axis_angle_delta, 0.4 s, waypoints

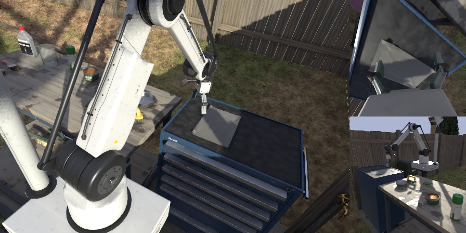R 682 -68 1068, 0 0 -100, 73 69 0, 126. Base. Camera -201 -306 1669, 73 30 -61, 45 -89 11

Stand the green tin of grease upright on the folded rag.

position: 0.8 0.3 0.4; rotation: 0.10 -1.00 -0.01 0.5
